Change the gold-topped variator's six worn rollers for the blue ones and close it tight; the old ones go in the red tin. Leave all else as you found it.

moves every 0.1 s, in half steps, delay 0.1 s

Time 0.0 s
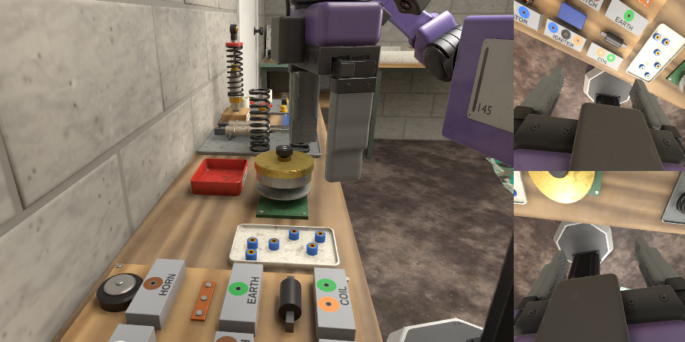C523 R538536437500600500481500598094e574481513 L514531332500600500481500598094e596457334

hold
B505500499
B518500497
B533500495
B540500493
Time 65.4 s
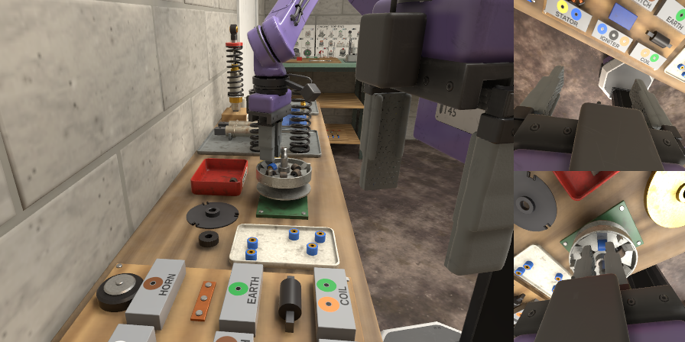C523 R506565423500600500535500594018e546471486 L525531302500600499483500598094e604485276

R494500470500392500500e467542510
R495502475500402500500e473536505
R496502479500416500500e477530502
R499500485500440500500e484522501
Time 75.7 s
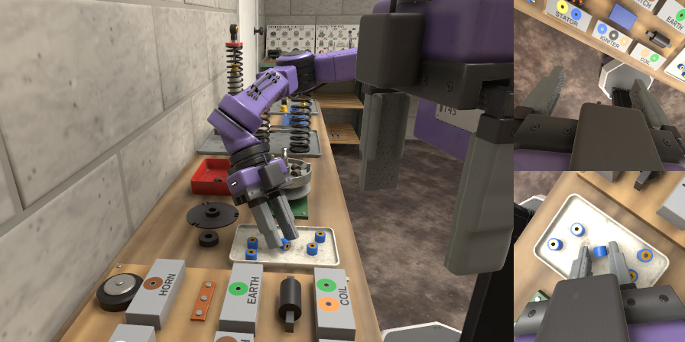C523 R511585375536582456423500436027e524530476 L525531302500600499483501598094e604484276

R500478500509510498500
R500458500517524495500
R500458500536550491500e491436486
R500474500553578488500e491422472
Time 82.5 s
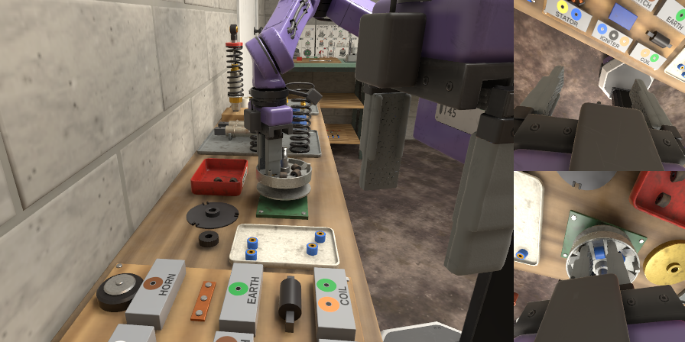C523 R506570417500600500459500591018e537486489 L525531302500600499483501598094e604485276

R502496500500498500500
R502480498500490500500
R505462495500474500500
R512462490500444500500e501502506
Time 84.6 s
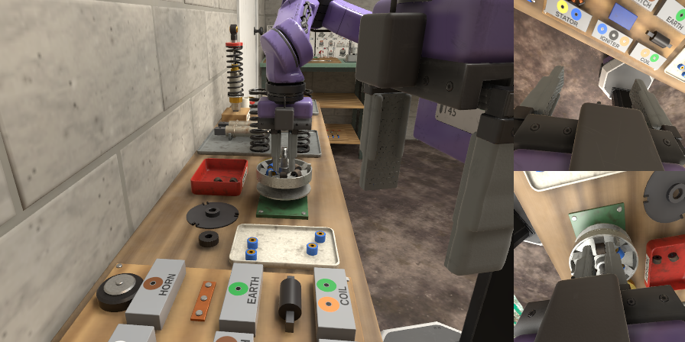C523 R512569411500600500401500512018e533493490 L525531302500600499483501598094e604485276

R500518502
R499512504
R499506504
hold
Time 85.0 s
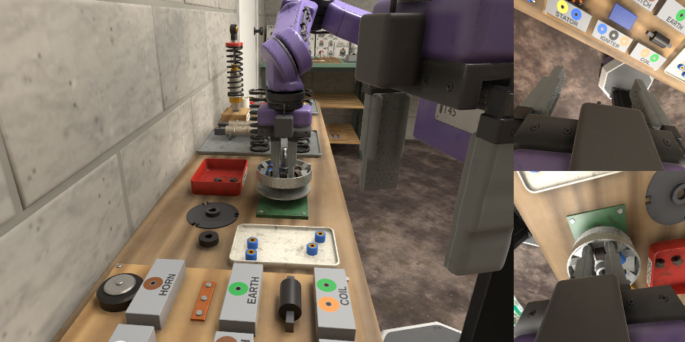C523 R512571412500600500401500512018e533494490 L525531302500600499483501598094e604485276

hold
R500500500500500500490
hold
hold
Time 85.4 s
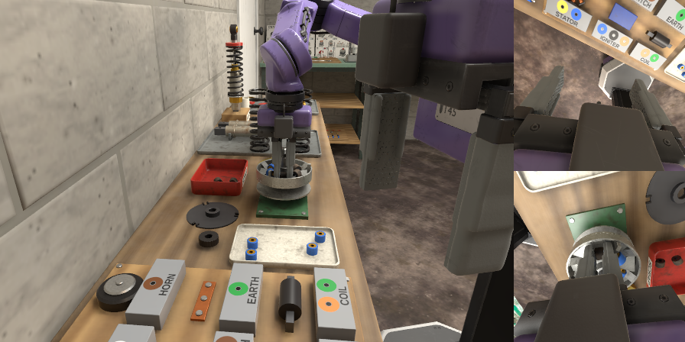C523 R512571412500600500401500512013e533494490 L525531302500600499483501598094e604485276

hold
R500496500
R500476500500500500504
R500448500e511480506
R497412504e520468510
R489396512e526462513
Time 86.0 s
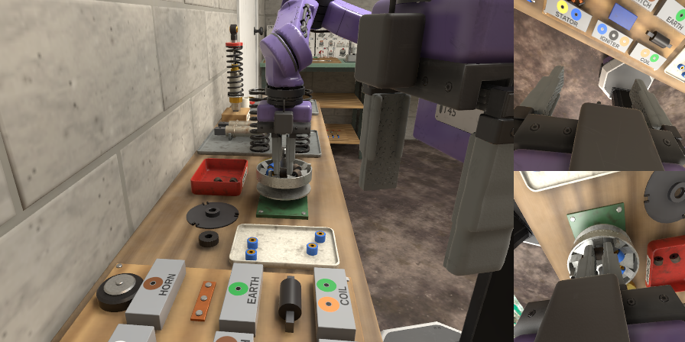C523 R512566412500600500401500512013e534491491 L525531302500600499483501598094e604485276

R466426538e525482527
R440476566500502500500e519512540
R420526586e511538549
R412556593e507550546
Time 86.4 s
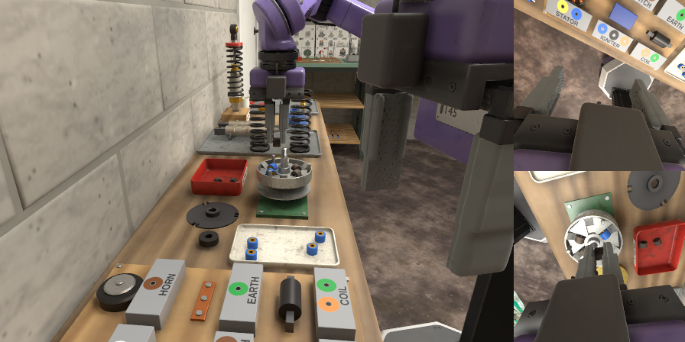C523 R506555419500600500401500512013e538491497 L525531302500600500483500598094e604485276

R414570595502502500500e504552540
R417572592e504552533
R417574590
R422578585
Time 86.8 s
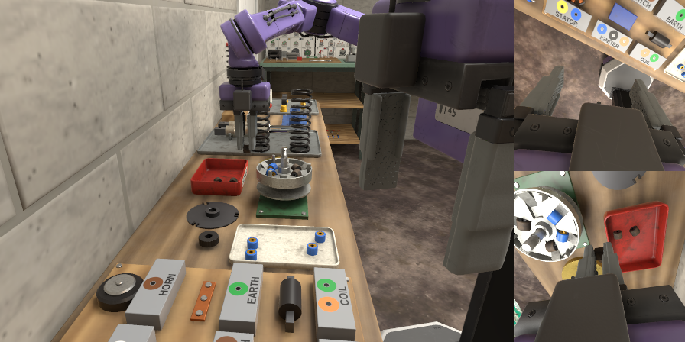C523 R491566435501600500401501513013e539500503 L525531302500600499483500598094e604485276

R441584564
R464582540500502502500
R484566517
R495546505
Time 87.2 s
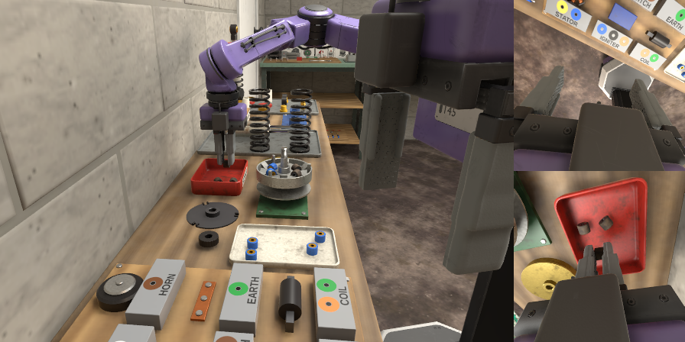C523 R481580445501600500401501514013e538506504 L525531302500600499483501598094e604485276

hold
R500510498
hold
hold
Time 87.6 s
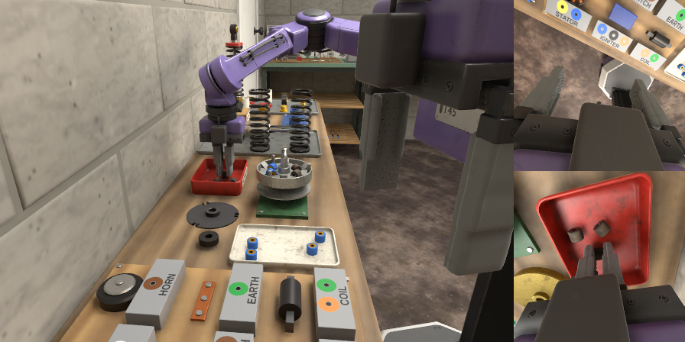C523 R481584445500600500401500514013e537507504 L525531302500600499483501598094e604485276

R500500500
R500500500500500500510
R500500500500500500509
hold
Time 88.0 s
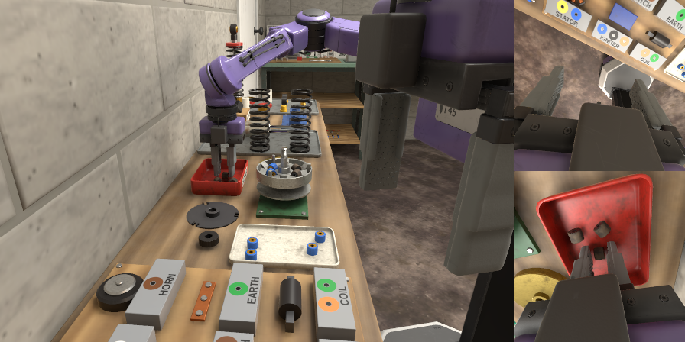C523 R481584445500600500401500514022e537507504 L525531302500600499483501598094e604485276

hold
R500494500
R500470500e505496505
R502440500e509482506
R505400493502496502500e513468507
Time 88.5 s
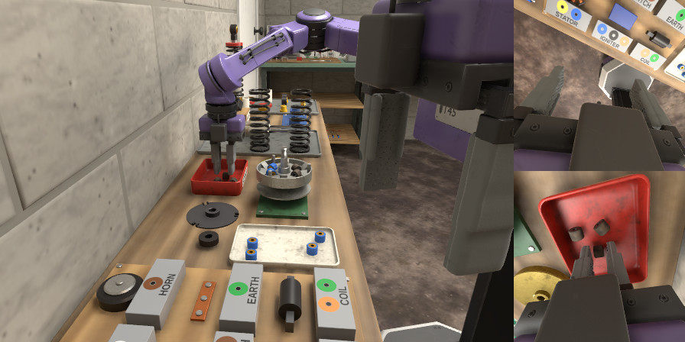C523 R481578445500600500401500514022e538506504 L525531302500600499483501598094e604485276

R512378480503488505500
R531394445506470511500
R551430408511452518500
R566470381516436523500e477470453
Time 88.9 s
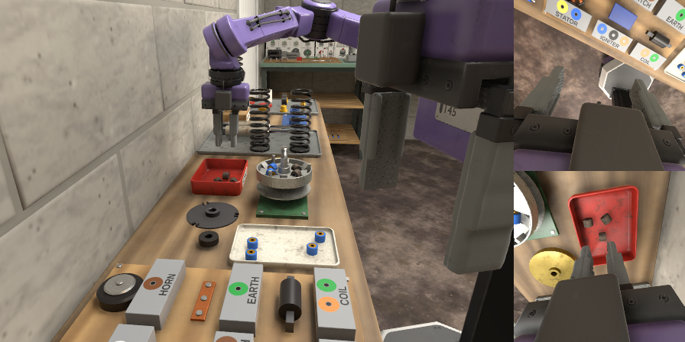C523 R487562435492600503400492495022e539498503 L525531302500600499483501598094e604485276

R571492369521430527505e466474434
R573502366524428525500e460474413
R574506364526430523500e458470392
R576506364528430522500e462468374
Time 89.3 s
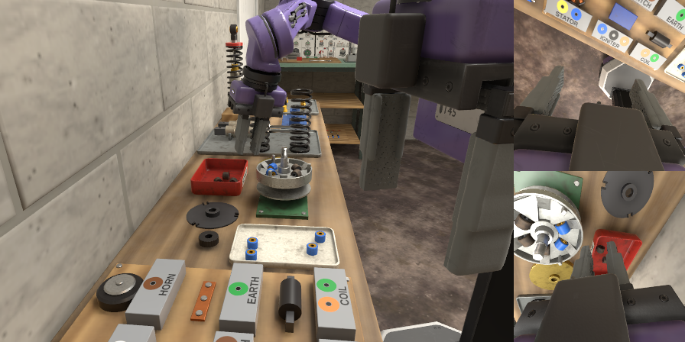C523 R498561415476597510411482457022e533493489 L525531302500600499483501598094e604485276

R576506364533430521500e469470357
R576506364535432521500e480474341
R573506366539434520500e494480332
R573516368541436518500e508492324
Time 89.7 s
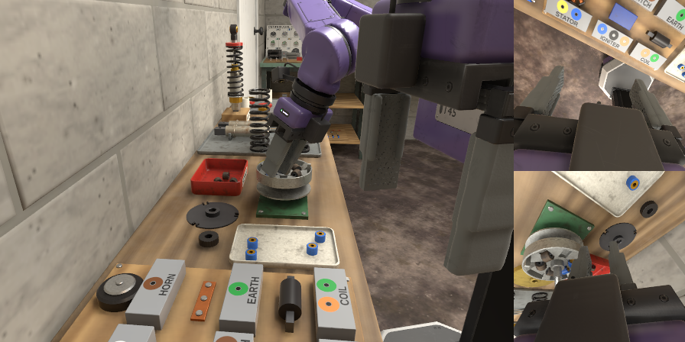C523 R512563388457589517443488419027e528488462 L525531302500600499483501598094e604485276

R569530377540442516500e519508330
R553558408530458512500e516530367
R531580445517474507500e508544410
R512576478e497544455
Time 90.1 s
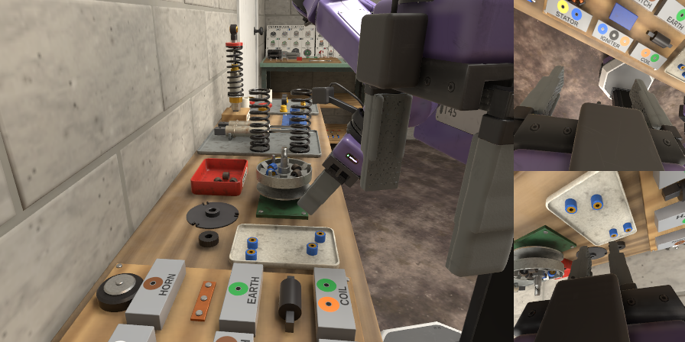C523 R520571373447582521463500407027e531492437 L525531302500600499483500598094e604485276

R503556494
R500530500
hold
hold
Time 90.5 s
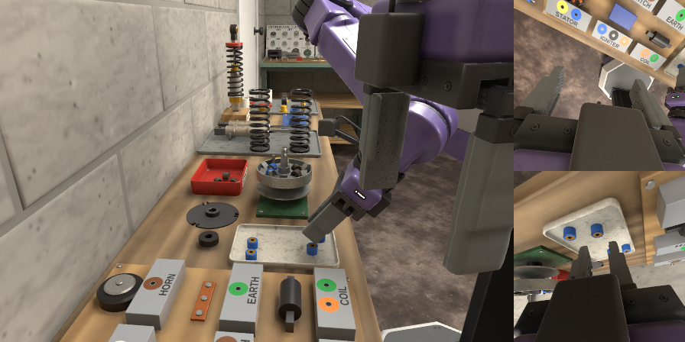C523 R521578373446582520465500406027e530496434 L525531302500600499483501598094e604485276

R498500502
hold
hold
hold
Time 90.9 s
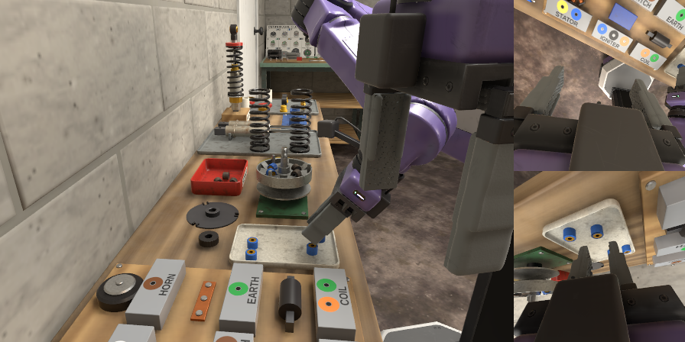C523 R520578373446582520465500406027e530496435 L525531302500600499483501598094e604485276

R500514500
R500526500
R500534500
R500532500
R500524500
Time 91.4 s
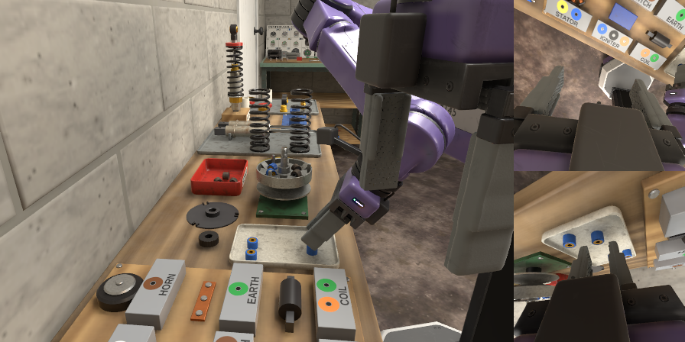C523 R520582373446582520465500406027e530498433 L525531302500600499483501598094e604485276

R500516500
Re498510498
hold
hold
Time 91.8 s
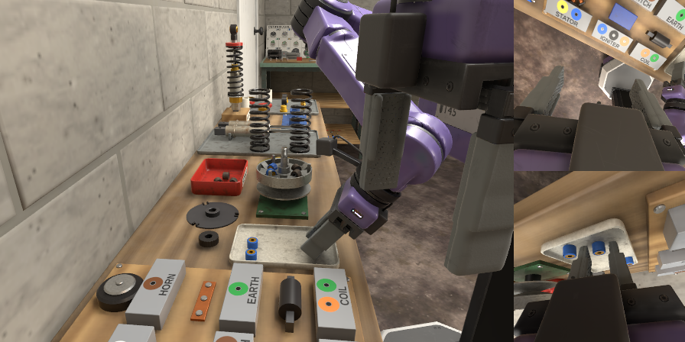C523 R520585373446582520465500406027e530500433 L525531302500600499483501598094e604485276

R500500500500500500483
hold
hold
hold
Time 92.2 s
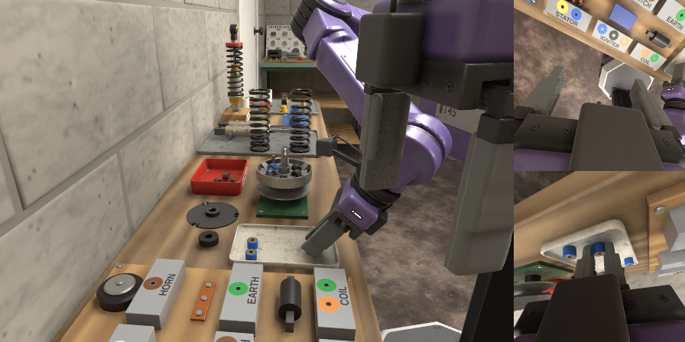C523 R520585373446582520465500406017e530500433 L525531302500600499483501598094e604485276

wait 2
R500496500500500498500
R500480500499500494500
R500462500495500485500
R500462502484500458500e470514578
R500472502473500429500e458546612
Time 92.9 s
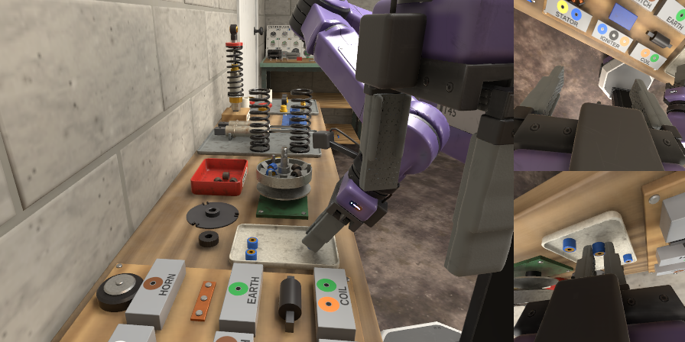C523 R521580372454587517465500406017e528499438 L525531302500600500483500598094e604485276

R498488502465500408500e457578624
R496496501463500399500e469596608
R498500502461500397500
R498504500460500401500
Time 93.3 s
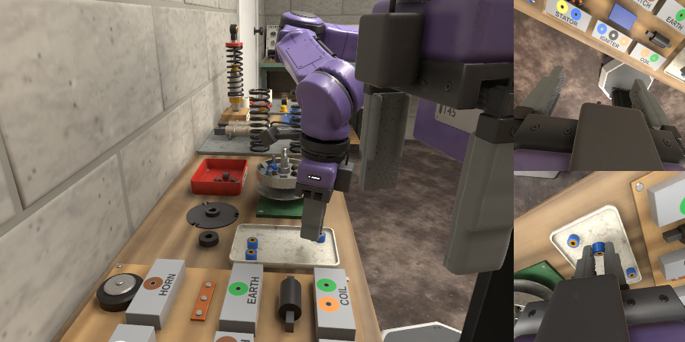C523 R521579373517598495465501406017e522513457 L525531302500600499483500598094e604485276

R500516500464500411500
R498528500471500429500e505586515
R500532500482500456500e506568501
R500530500e504538499
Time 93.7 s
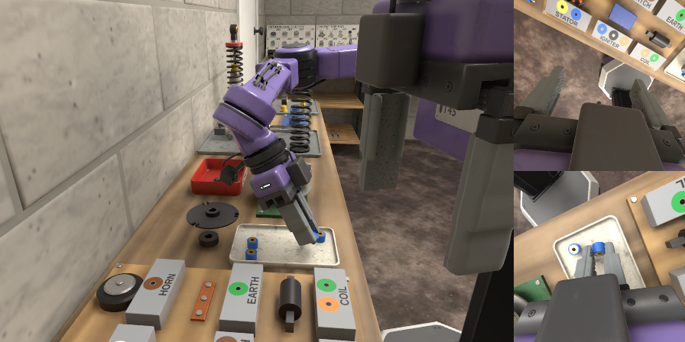C523 R520583373552583481465500406017e522528461 L525531302500600499483501598094e604485276

R502518500e502516498
hold
hold
R500502500500500500510
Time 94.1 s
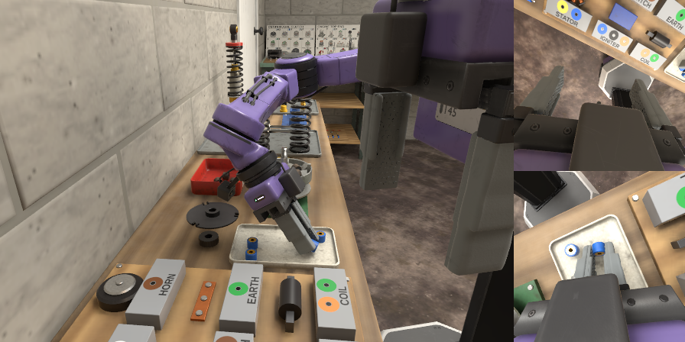C523 R520585373554582480465500406022e523530461 L525531302500600499483501598094e604485276

hold
R500500500
hold
R500496500502502500500
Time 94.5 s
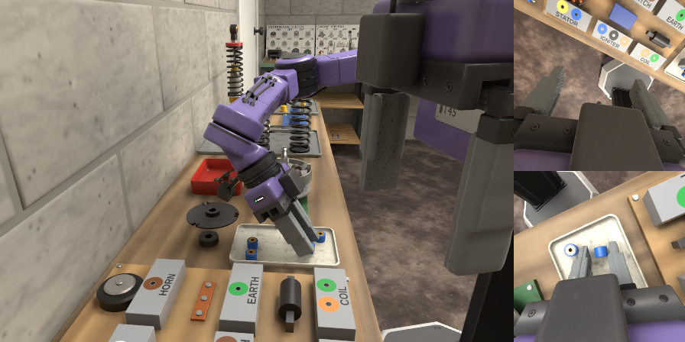C523 R520585373554582480465500406027e523530461 L525531302500600499483501598094e604485276

R500478500508510502500
R500458500517524505500
R500458500537552511500
R500472498552578516500e496422497
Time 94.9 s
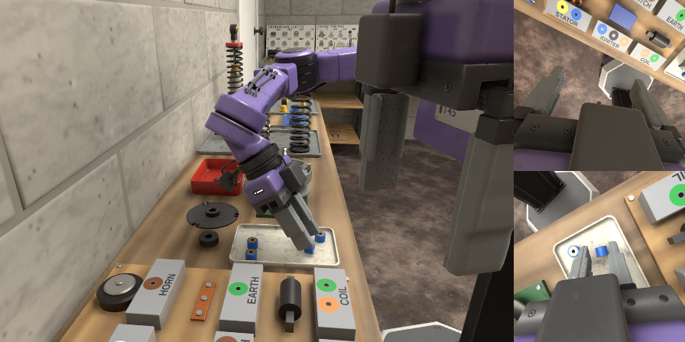C523 R520579373547587482448511415027e522524461 L525531302500600499483501598094e604485276

R500490498559598522500e500414488
R500498498559606524500e506408479
R500500498552612527500
R498500500543614529500e518404463
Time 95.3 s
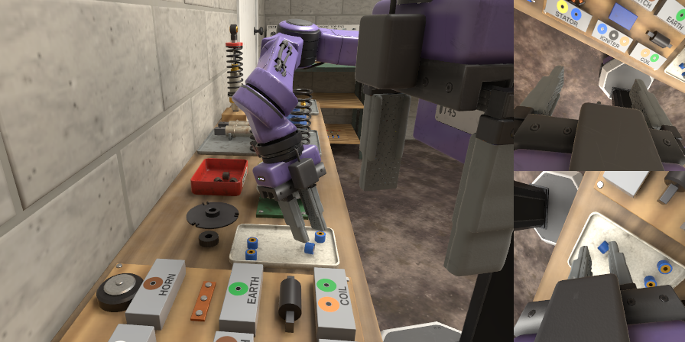C523 R520579372527596490411521460027e522508458 L525531302500600499483501598094e604485276

R500500500535610531500
R500500500526602532500e527418454
R498500500519580526500
R498500500511556518500
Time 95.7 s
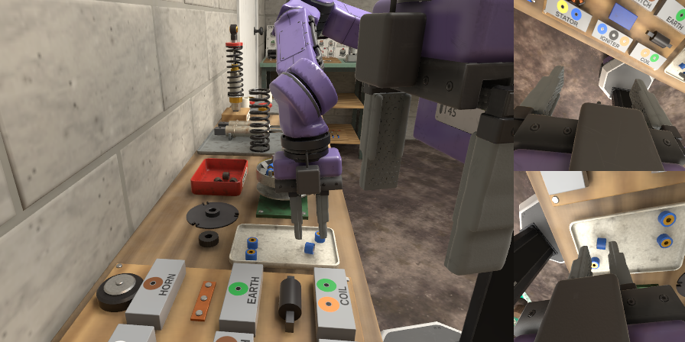C523 R520579372505600498403505522027e527494451 L525531302500600499483501598094e604485276

R500500500506530511500
hold
R502500500500504500500
hold
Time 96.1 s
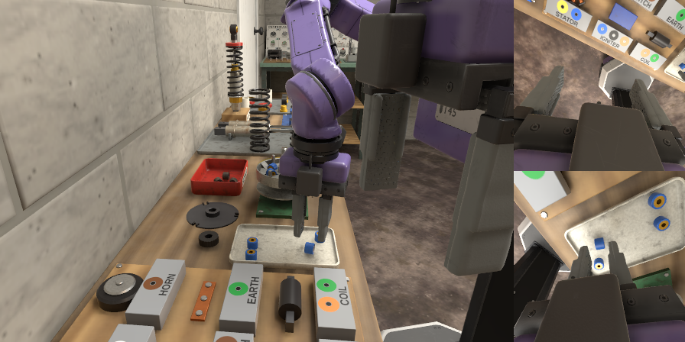C523 R520579372500600500406500535027e529490448 L525531302500600499483501598094e604485276

hold
R498510498500500500500
R498522498
R498528498
